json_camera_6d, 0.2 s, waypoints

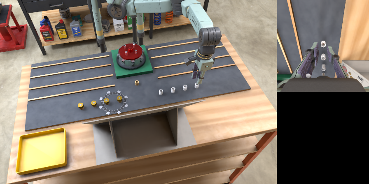R 280 -66 1110, 3 61 79, 19 78 -60, 26. Base. Camera 926, -3 -61 -79
{"arm": {"position": [0.280, -0.066, 1.110], "rotation": [0.981, -0.168, 0.097, 0.192, 0.777, -0.600], "gripper": 0.026}, "base": [0.000, 0.000, 0.000]}

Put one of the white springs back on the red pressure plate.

{"arm": {"position": [0.282, -0.064, 1.110], "rotation": [0.981, -0.171, 0.093, 0.192, 0.772, -0.606], "gripper": 0.026}, "base": [0.000, 0.000, 0.000]}
